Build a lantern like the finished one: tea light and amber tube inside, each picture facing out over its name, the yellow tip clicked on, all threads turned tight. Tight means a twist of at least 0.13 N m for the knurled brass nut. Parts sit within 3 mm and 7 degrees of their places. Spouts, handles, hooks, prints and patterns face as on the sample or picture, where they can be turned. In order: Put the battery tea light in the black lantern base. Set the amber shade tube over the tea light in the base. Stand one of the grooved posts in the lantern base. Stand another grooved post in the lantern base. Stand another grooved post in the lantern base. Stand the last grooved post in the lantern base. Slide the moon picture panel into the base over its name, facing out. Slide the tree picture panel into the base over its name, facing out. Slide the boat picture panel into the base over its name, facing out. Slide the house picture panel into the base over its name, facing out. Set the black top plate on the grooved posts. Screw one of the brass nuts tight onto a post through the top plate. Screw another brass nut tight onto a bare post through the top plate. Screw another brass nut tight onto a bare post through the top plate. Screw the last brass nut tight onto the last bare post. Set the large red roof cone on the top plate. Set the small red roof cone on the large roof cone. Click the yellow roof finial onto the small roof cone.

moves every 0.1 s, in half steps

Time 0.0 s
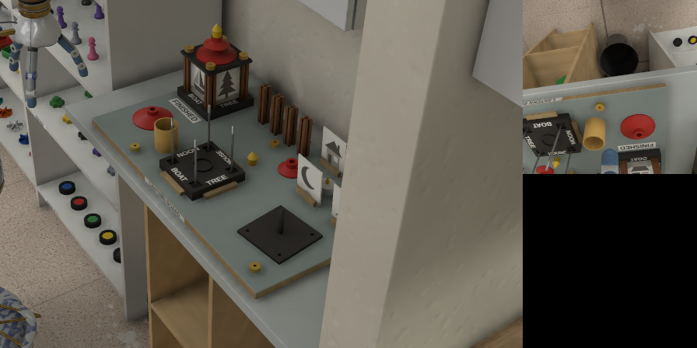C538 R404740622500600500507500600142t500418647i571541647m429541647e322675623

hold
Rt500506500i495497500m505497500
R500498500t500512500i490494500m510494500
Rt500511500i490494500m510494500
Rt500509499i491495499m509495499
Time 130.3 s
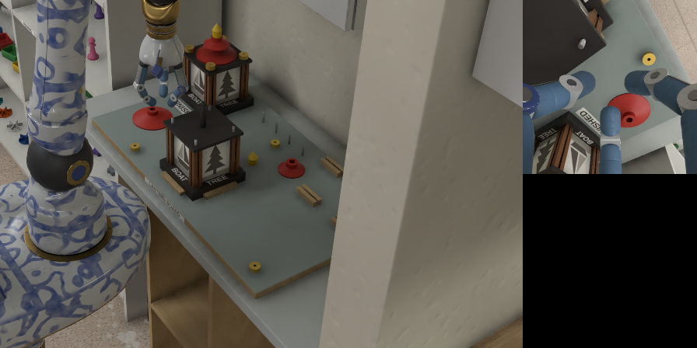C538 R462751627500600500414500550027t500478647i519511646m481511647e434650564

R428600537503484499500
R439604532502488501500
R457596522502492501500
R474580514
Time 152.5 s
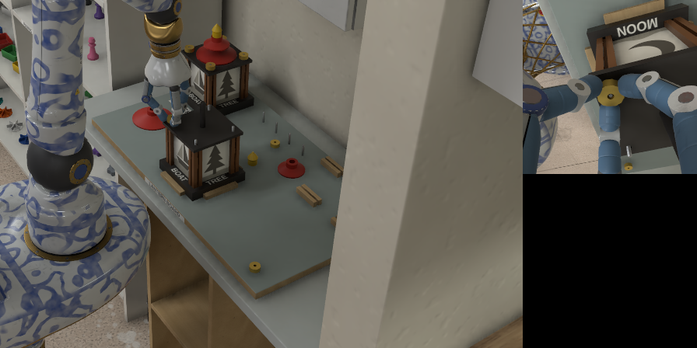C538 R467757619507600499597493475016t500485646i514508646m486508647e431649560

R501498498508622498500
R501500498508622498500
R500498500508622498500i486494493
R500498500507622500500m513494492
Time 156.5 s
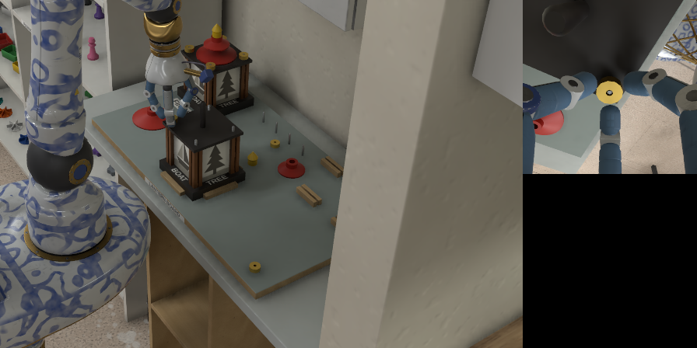C538 R467756619507600499416505445025t500480646i518511647m482511647e431649559

R503506499496426502500
hold
hold
R500498500500500500500
hold
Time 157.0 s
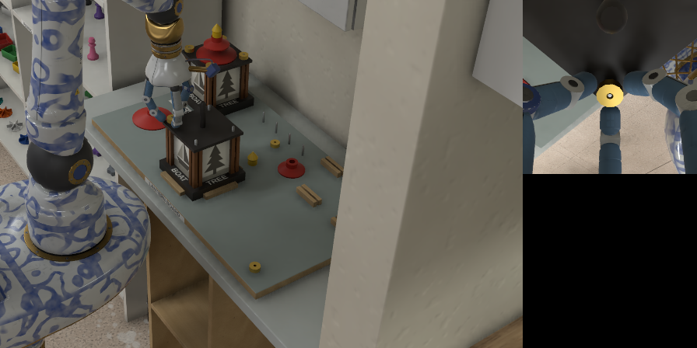C538 R468757619506600499438503421025t500480646i518511647m482511647e431649560

hold
R500500500500504500500t500502501i498499500m503498500
R500500500501508498500t500504501i496498500m505497500
R500500500501514498500t500504500
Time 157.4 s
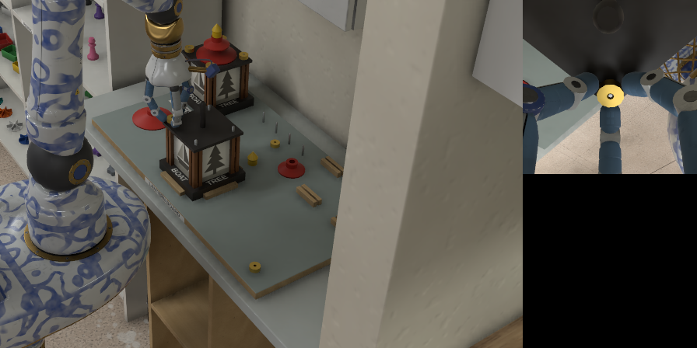C538 R468757619507600499436504423022t500481647i517510647m484510647e431649560

R498500499501524498500t500506500i496497500m505497500
R500500500503560499500t500506500i499500500m501499499
R500500500507598500500t500504498i496497498m506496497
R501500498507618500500t500507496i490495495m510493494
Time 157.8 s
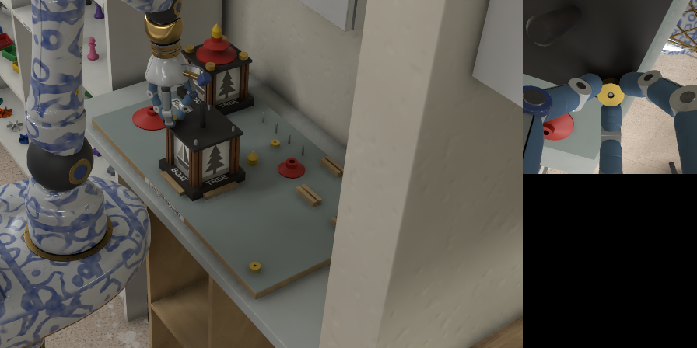C538 R468757619507600500411506455018t500484648i516509647m486510647e431649560

R499500497507622500500t500510494i486493492m514490492
R500500500507622500500i487494493
R500500500508622498500i489494494
R500498500507622497500
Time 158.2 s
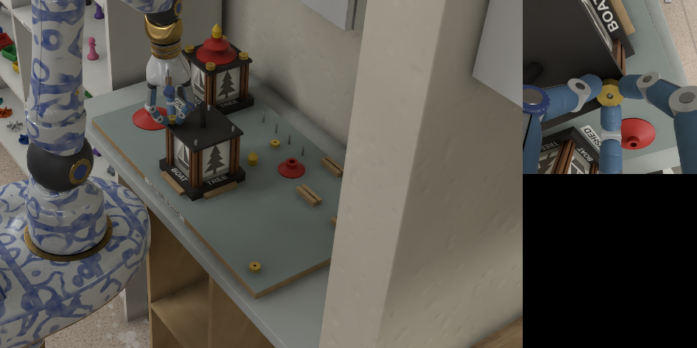C538 R468757619507600500408506540016t500484647i514508646m487509647e431649560

R500498500507624500500
R500500500507624500500
R501498498508622498500
R500498500508622498500
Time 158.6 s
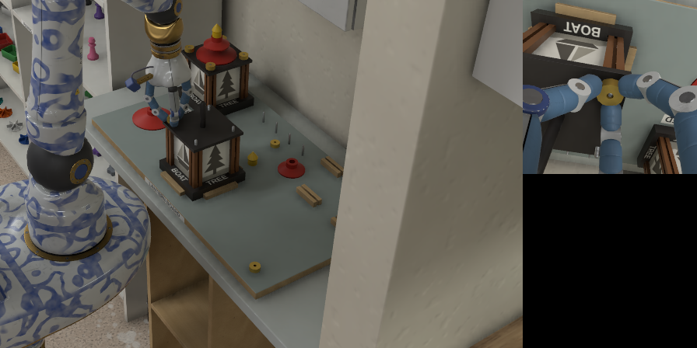C538 R468757619507600499473503596016t500484647i514508646m487509647e431649560

R500500500508624498500
R500500500507624500500
R500498500507622500500m512490492
R500498500508622498500
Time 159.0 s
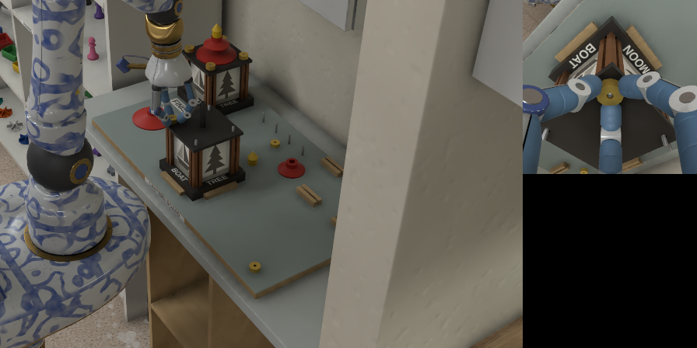C538 R468757619506600499566497575016t500484646i514508646m487509647e431649560

R500498500508624498500
R500498500508622498500
R500500500508622498500
R500500500508622498500
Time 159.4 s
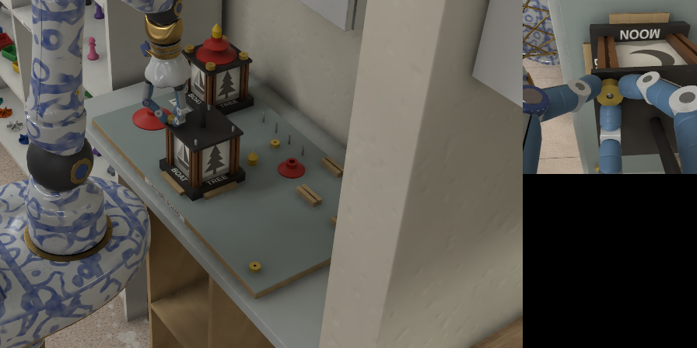C538 R468757619507600499600493497015t500485646i514508646m487509647e431649560

R500498500508624498500
R500498500507624500500
R500500500506622499500
R500500500507622497500
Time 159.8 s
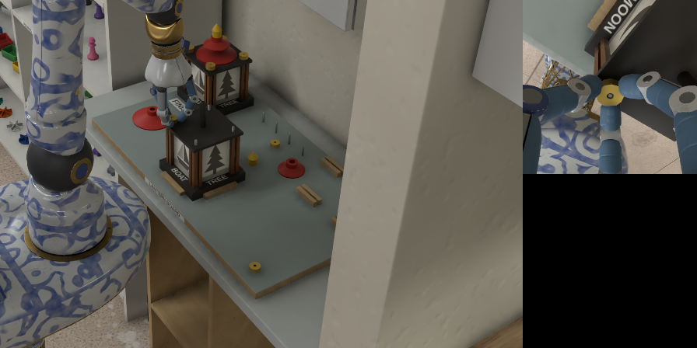C538 R468757619506600499569495428016t500485646i514508646m487508647e431649560

R500498500507622497500
R500498500508624498500
R500500500508614498500
R500498500506574499500
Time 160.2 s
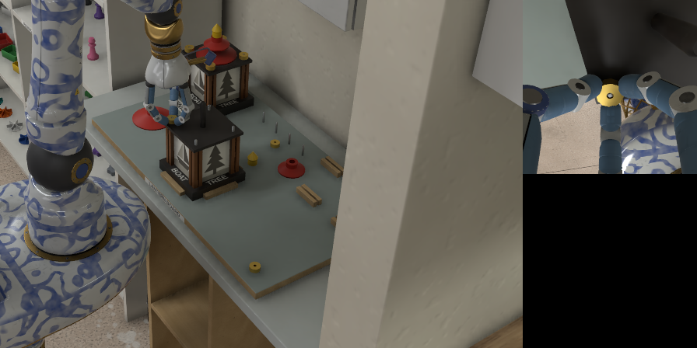C538 R468757619507600500483501401015t500484646i514508646m487508647e431649560

hold
R500498500500506500500t500508496i491494495m509491494
Rt500507497i493495497m507492496
hold
Ri492496496
hold
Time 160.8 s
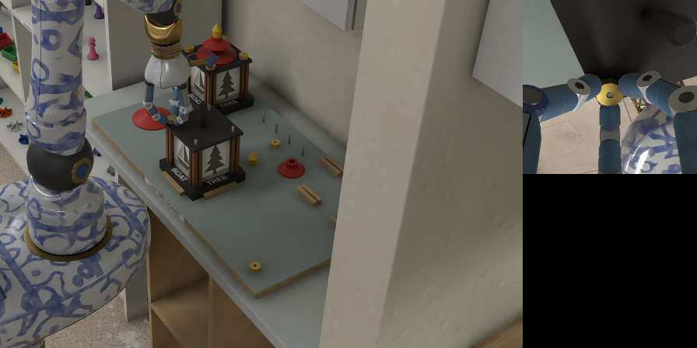C538 R468757619506600500477501403016t500484647i514508647m486508647e431649560

R500498500498494499500t500504498i496498498m504496498
R500496500498484499500t500500499i501500500m501500500
R499494502497458501500t500499500m499500500
R497490501494418501500t500498500i502500500m499501500
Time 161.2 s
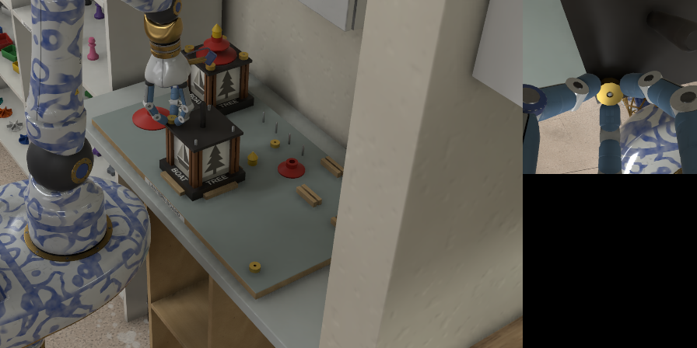C538 R468756619507600499492500400019t500483646i516510647m485509648e431649560

R497490501492388502500t500498500i502500500m498501499
R497492501492378502500t500497500i502501500m497502500
R500496500493378503500m497502500
R500498500493378503500m498501500
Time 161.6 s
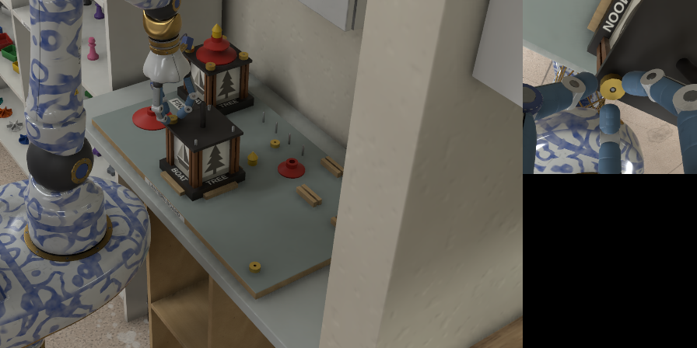C538 R467755619507600499560495420023t500480647i517510647m483510647e430649559

R500500500493378500500
R500500500493376500500
R500500500492376502500
R500500500492378502500
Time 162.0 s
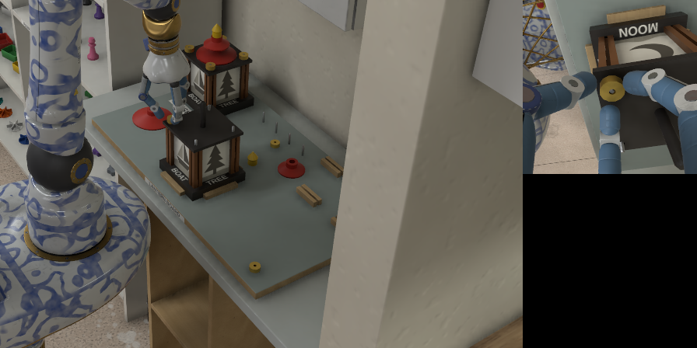C538 R467755619507600499600493496025t500479647i518510647m482510647e430649559

R500500500492378502500
R501500498492376502500
R500500500492376502500
R500500500492378502500
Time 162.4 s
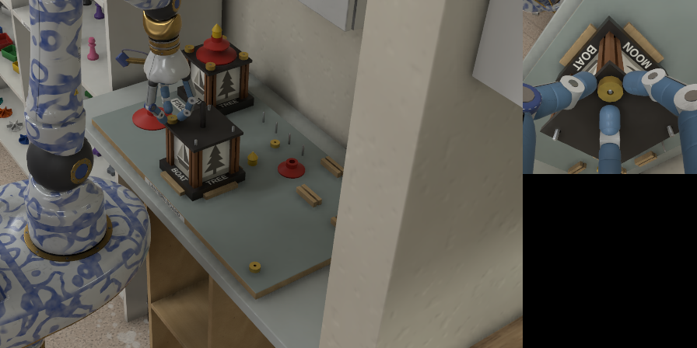C538 R467755619507600499558497582025t500479647i518510647m482510647e430649559

R500498500492378502500
R500498500493378503500
R500500500493376503500
R500500500493376500500
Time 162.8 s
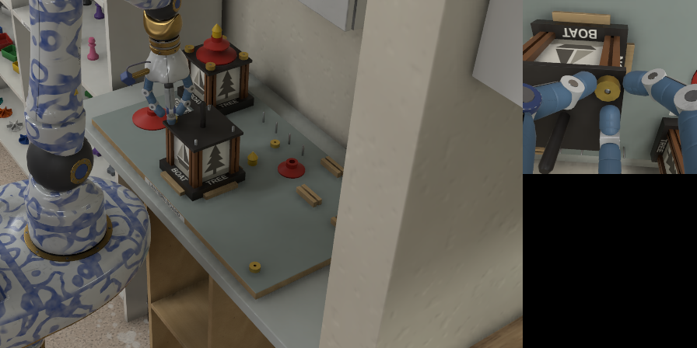C538 R467755619506600499474502597025t500479647i518510647m482510647e430649559

R500500500493376500500
R500500500493378500500
R500500500492378502500
R500498500492378502500
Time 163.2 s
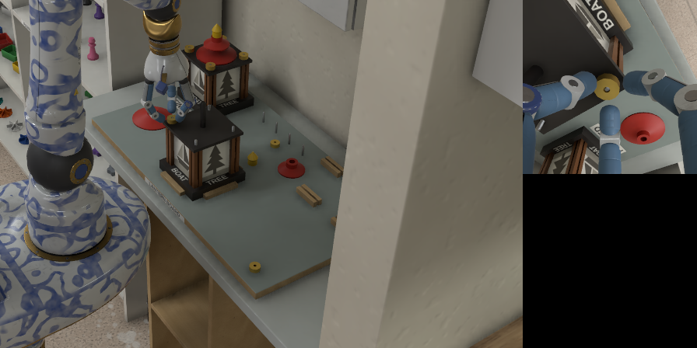C538 R467755619507600499409506541025t500479647i518510647m482510647e430649559

R501500498493378500500
R503506499493378500500
R503510499492378502500
R504510501492376502500
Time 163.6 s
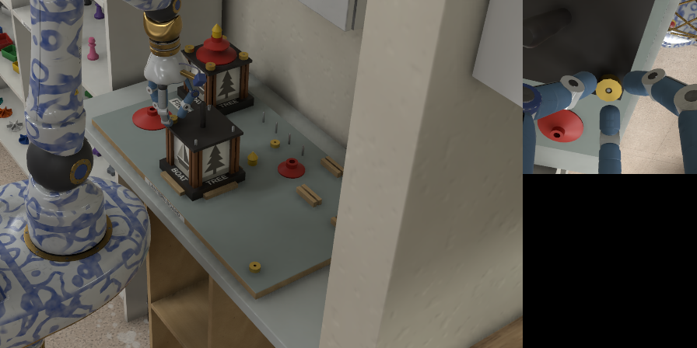C538 R467756619507600499406506466025t500479647i518510647m482510647e431649560

R504506498494402501500
R501502498497450501500
R500500500500486500500
hold
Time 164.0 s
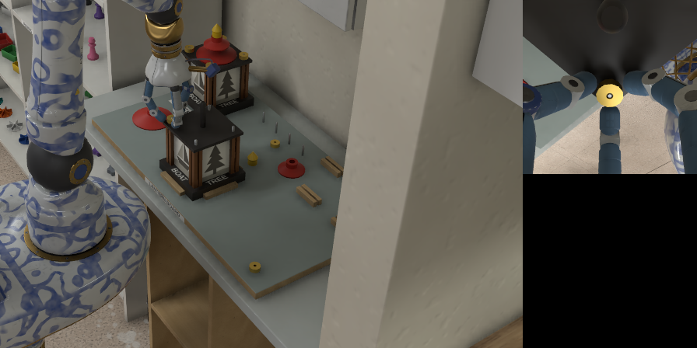C538 R468757619506600499439503421025t500479647i518510647m482510647e431649560

hold
R500500500500504500500t500505500i495497500m505497500
R500500500500508500500
R500500500500514500500t500505500i494497500m505497500
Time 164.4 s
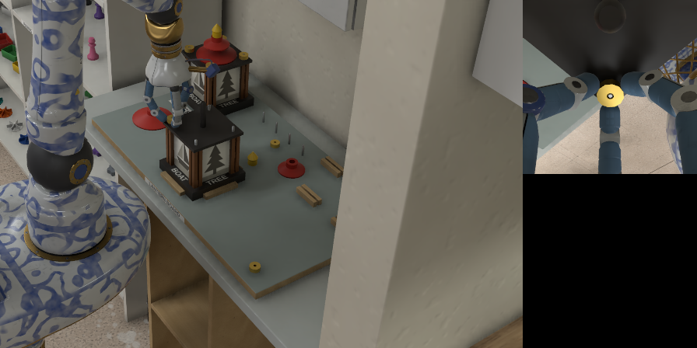C538 R468757619507600499437503422021t500482647i516509647m484509647e431649560

R500500500503524499500t500501500i498499499m502499499
R500500500504558498500t500506497i491495495m508495496
R500500500506592499500t500511494i484492490m514491491
R500500500507610500500t500514492i480491488m518488488
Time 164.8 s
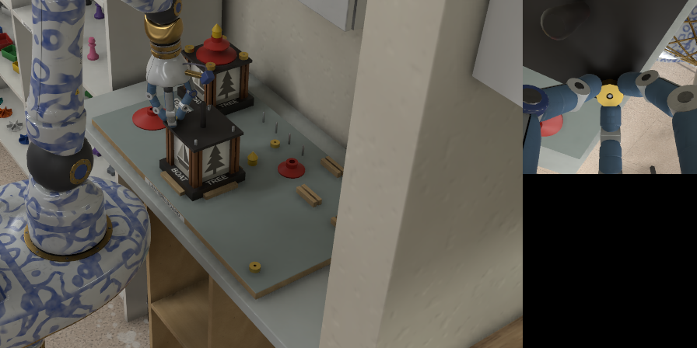C538 R468757619507600499412506453016t500484646i515507647m486509647e431649560

R500498500507614500500t500513493
R500498500506616499500i482492490
R500498500506614499500i482493490
R500498500508614498500m517488489
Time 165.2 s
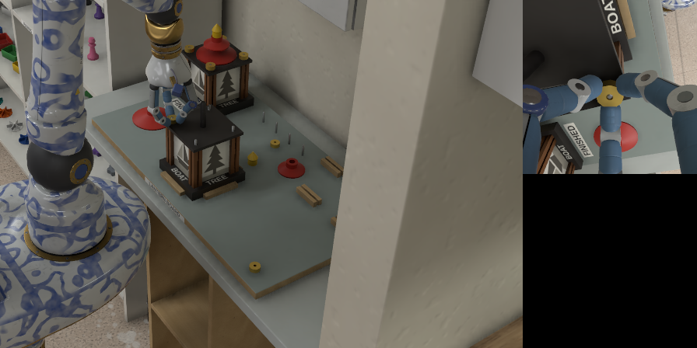C538 R468757619506600499403507523015t500485646i514506646m487509646e431649560

R500498500508616498500
R500498500507616500500
R502498501506614499500
R500498500507614497500
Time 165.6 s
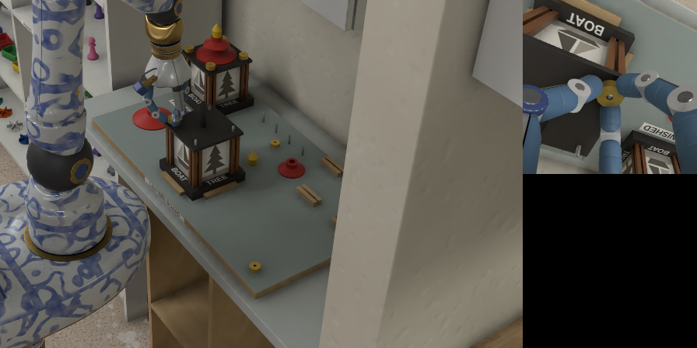C538 R468757619506600499460503592015t500485646i514506646m486508646e431649560

R500498500507614497500i481494490
R501498498508614498500
R501498498507612500500
R501498498507598500500
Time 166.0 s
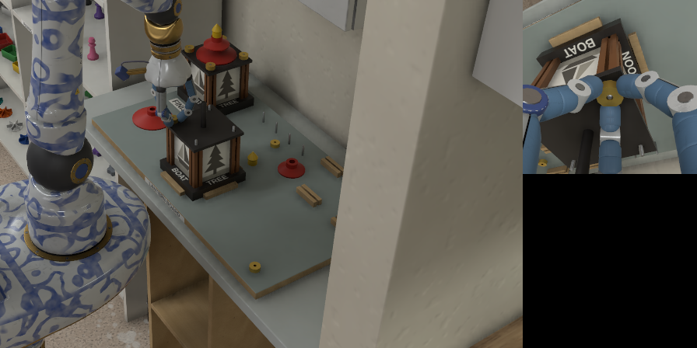C538 R468757619507600499539498592015t500485646i513507646m486509647e431649560

R500498500506582499500
R501498498506574499500
R501498498506572499500
R501498498503572499500i481494490m518487488
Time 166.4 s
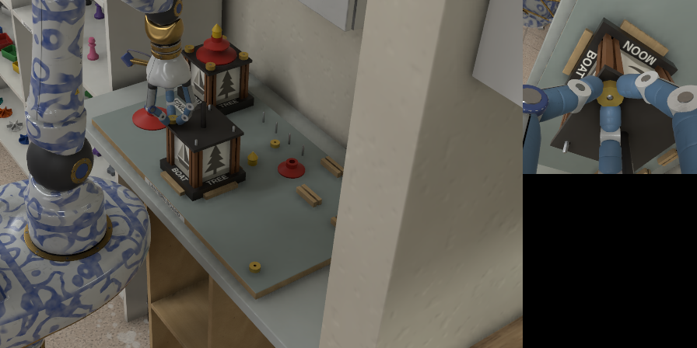C538 R468757619507600500579495562015t500485645i514507646m486509647e431649560

R501498498503572499500
R500498500506572499500
R501498498506572499500
R501498498504572498500
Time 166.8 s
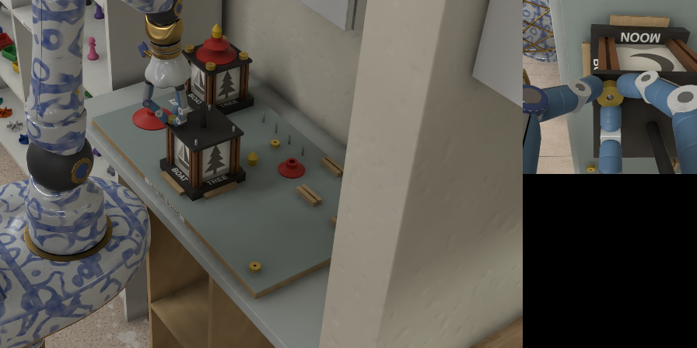C538 R468757619506600500599494508015t500485645i514507646m487509647e431649560

R500498500503572499500t500511495i480496490m517485488
R498498499506572499500
R499498497506568499500
R499498497503552499500
